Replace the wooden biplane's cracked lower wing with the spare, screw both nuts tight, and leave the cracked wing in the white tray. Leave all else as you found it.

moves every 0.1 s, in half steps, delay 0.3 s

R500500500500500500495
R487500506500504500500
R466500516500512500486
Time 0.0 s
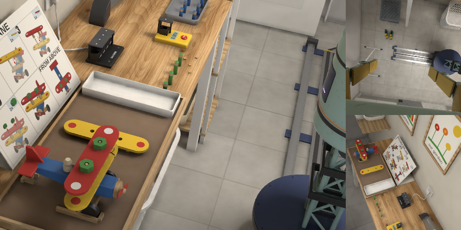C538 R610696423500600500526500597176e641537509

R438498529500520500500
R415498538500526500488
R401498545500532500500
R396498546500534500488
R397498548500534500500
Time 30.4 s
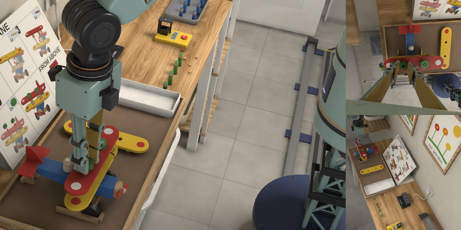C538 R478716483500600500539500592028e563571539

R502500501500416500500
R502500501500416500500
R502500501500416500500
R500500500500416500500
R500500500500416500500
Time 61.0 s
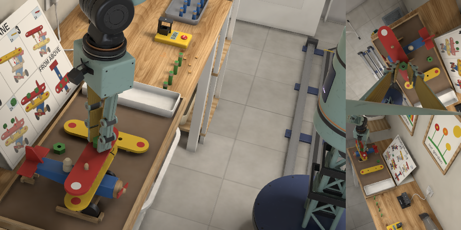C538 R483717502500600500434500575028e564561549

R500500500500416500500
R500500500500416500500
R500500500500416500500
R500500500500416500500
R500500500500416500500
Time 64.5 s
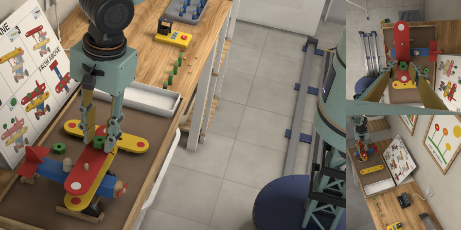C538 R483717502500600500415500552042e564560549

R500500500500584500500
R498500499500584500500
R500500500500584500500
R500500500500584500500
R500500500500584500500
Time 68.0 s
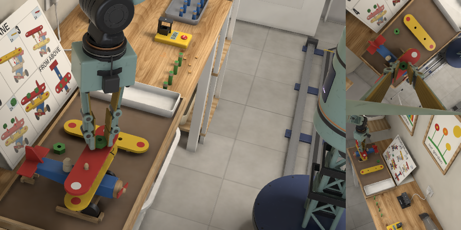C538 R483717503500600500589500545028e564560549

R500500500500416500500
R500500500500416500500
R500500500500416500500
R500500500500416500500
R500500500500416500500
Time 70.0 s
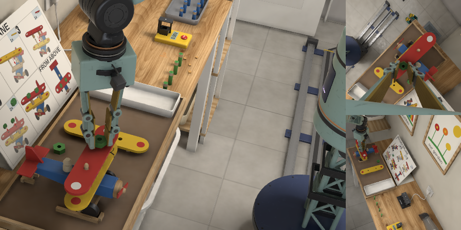C538 R483717503500600500407500464028e564560549

R500500500500416500500
R500500500500434500500
R500500500500466500500
hold
hold
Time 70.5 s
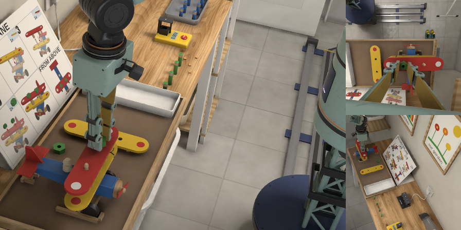C538 R483716503500600500466500406028e565560549

R500500500498500499513
hold
hold
hold
R500500500500506500500
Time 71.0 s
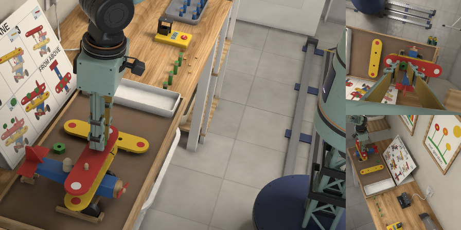C538 R483716503500600500480500402030e565560549

R500500500500536500500
R500500500500566500500
R500500500502582501500
R500500500500584500500
R501500498500584500500
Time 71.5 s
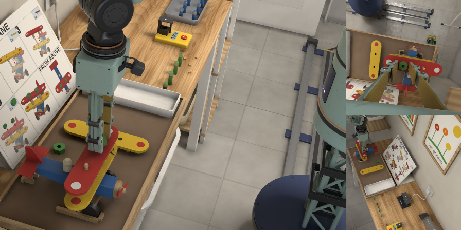C538 R483716503500600500470500405042e564560549

R500500500500586500500
R501500498500586500500
R500500500500584500500
R500500500501584498500
R500500500501584498500
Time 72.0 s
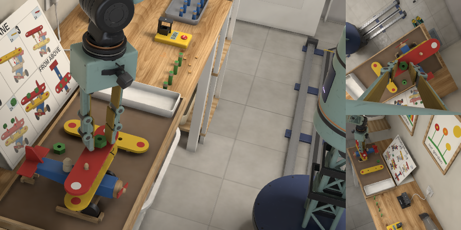C538 R483717502500600500412500452042e565560549

R500500500500584500500
R500500500500584500500
R500500500500584500500
R498502499500584500500
R500500500500584500500
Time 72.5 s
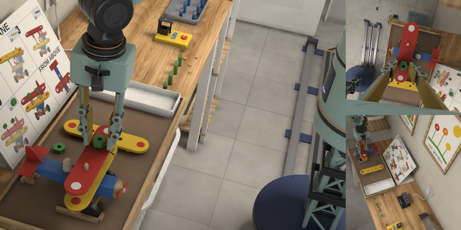C538 R483717502500600500404500528042e564560549

R500500500500584500500
R500500500500584500500
R500500500500584500500
R500500500500584500500
R500500500500584500500
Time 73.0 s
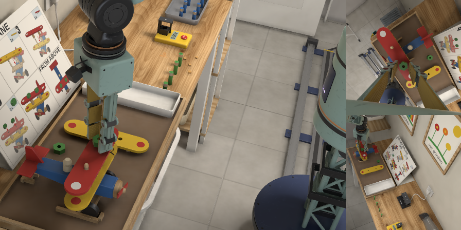C538 R483717502500600500451500587042e564560549

R500500500500584500500
R500500500500584500500
R500500500500584500500
R500500500500584500500
R500500500500584500500
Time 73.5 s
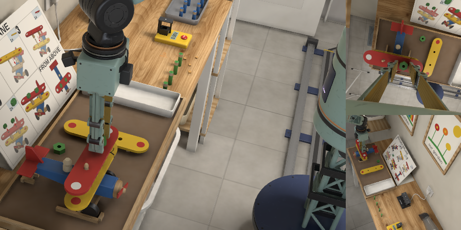C538 R483717502500600500527500596042e564560549

R500500500500584500500
R500500500500584500500
R500500500500584500500
R500500500500584500500
R500500500500584500500
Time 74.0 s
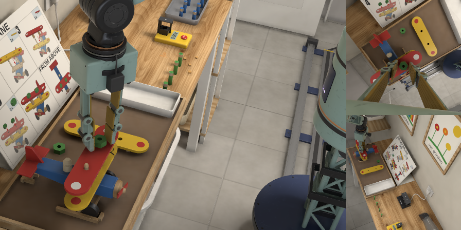C538 R483717502500600500587500550042e565560549

R500500500500584500500
R500500500500584500500
R500500500500584500500
R500500500500568500481
R500500500500536500500
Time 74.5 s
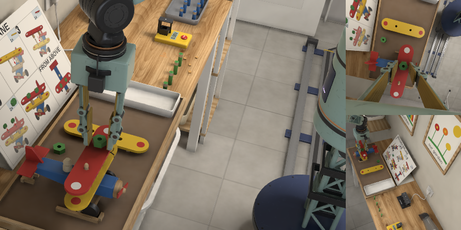C538 R483717502500600500597500474042e565560549

hold
hold
hold
hold
R500498500500484500500
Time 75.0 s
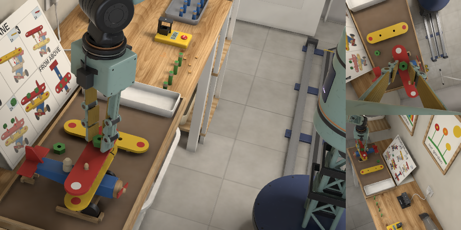C538 R483717502500600500574500433031e564560549

R500498500500452500493
R500500500500426500504
R500500500500416500500
R500500500500414500500
R500500500500416500500
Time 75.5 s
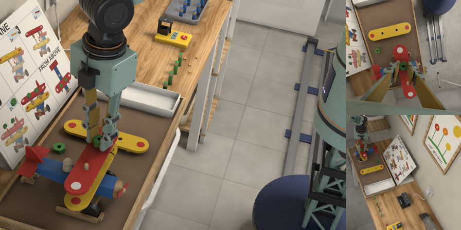C538 R483717502500600500584500446028e565560549

R500500500500416500500
R500498500500416500500
R500498500500416500500
R500498500500416500500
R500498500500416500500
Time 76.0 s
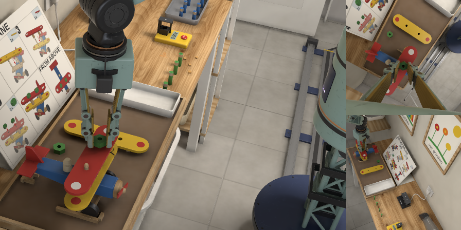C538 R483717502500600500598500520028e565560549

R500498500500416500500
R500498500500416500500
R500500500500416500500
R500498500500416500500
R498498499500414500500
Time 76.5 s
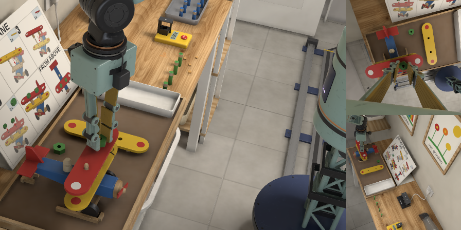C538 R483716502500600500556500583028e565560549

R498498499500414500500
R500500500500416500500
R500500500500416500500
R500500500499416502500
R500498500500416500500
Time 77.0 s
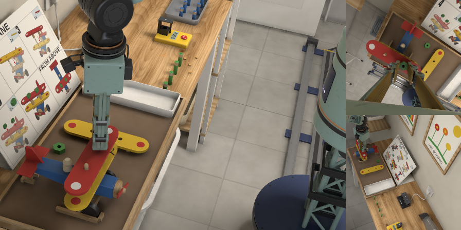C538 R483716502500600500481500598028e564560549

R500498500500416500500
R498498499500416500500
R500500500500416500500
R500500500500416500500
R500500500499416502500
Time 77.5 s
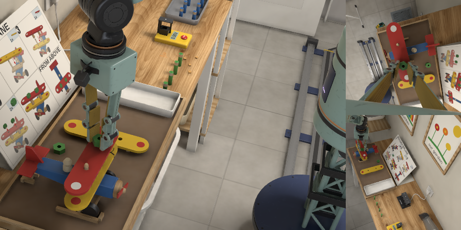C538 R483716503500600500417500556028e565560549

R500500500500416500500
R498498499500416500500
R500498500500416500500
R500500500500416500500
R500500500499416502500
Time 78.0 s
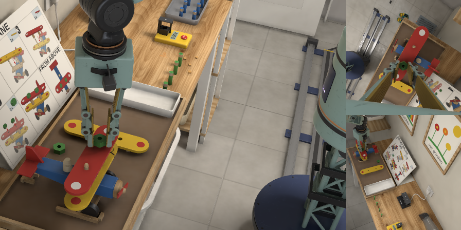C538 R483716503500600500402500482028e565560549

R500498500500414500500
R500498500500416500500
R500498500500418500500
R500498500500444500500
R500498500500476500500
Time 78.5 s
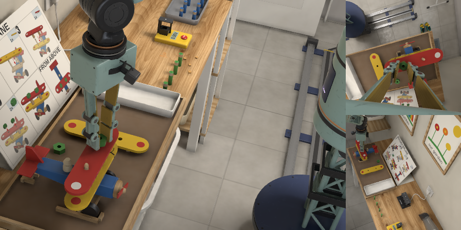C538 R483716503500600500443500418028e565560549

hold
hold
R500500500500500500513
hold
hold
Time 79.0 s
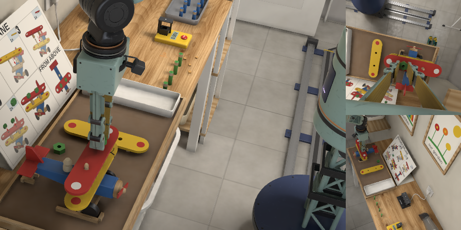C538 R483716503500600500480500402028e565560549

hold
R500500500500502500500
R500500500500528500500
R500500500500562500500
R500500500500580500500
R500500500500584500500
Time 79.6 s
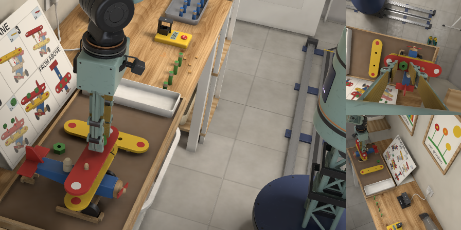C538 R483716503500600500480500402042e565560549

R500500500500584500500
R500500500500586500500
R500500500500586500500
R500500500500584500500
R500500500500584500500
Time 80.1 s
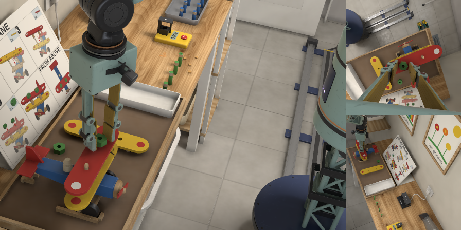C538 R483716503500600500423500436042e565560549

R500500500500584500500
R500500500500584500500
R500500500500584500500
R501498498500584500500
R501500498500584500500
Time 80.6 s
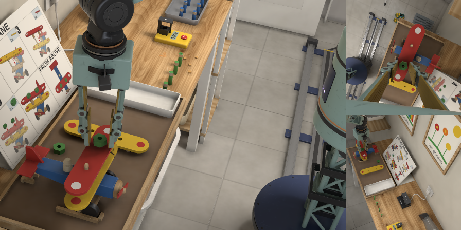C538 R483716503500600500400500510042e565560549

R500500500500584500500
R500500500500584500500
R500500500500584500500
R500500500500584500500
R500500500500584500500
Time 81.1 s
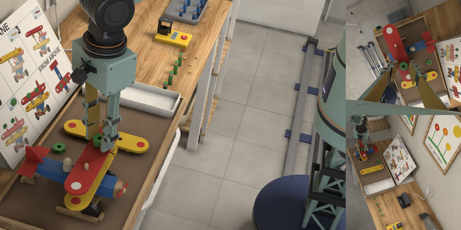C538 R483716502500600500436500577042e565560549

R500500500500584500500
R500500500500584500500
R500500500500584500500
R500500500500584500500
R500500500500584500500
